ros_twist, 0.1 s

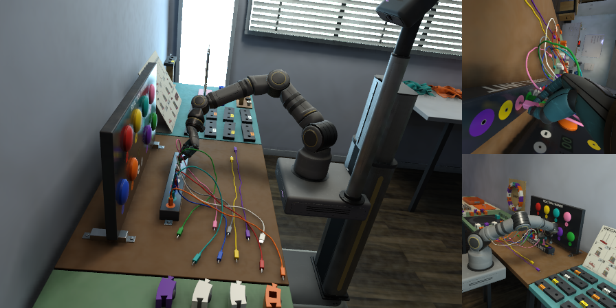R 562 49 73, 60 31 -74, -50 87 -4, 0, tips 13 32 104, 13 50 105, 6 38 54. Base. Camera 474 1201 734, -7 -88 -48, -99 2 12

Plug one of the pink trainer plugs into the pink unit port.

twist: {linear: {x: 0.004, y: -0.007, z: -0.026}, angular: {x: -0.07, y: -0.05, z: 0.00}}
gripper: {position: 0.000}
thumb: {thumb_x: 0.000, thumb_y: 0.000, thumb_z: 0.000}
index: {index_x: 0.000, index_y: 0.000, index_z: 0.000}
middle: {middle_x: 0.000, middle_y: 0.000, middle_z: 0.000}
cmd_vel: {linear: {x: 0.000, y: 0.000}, angular: {z: 0.00}}
